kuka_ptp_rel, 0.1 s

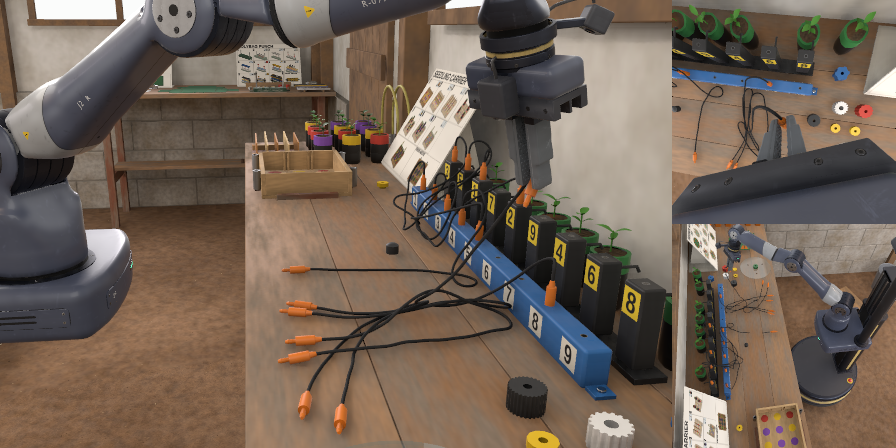R joints 31 65 11 14 95 -53, 674 -309 228, 25 12 -96, 42 -91 -1, 11. Torso joints 484. Base. Camera 391 -924 373, 12 95 -30, 99 -12 0

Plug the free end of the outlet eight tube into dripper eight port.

PTP_REL {A1 0.04, A2 0.10, A3 0.49, A4 1.47, A5 -3.22, A6 2.43}
GRIP(0.0)
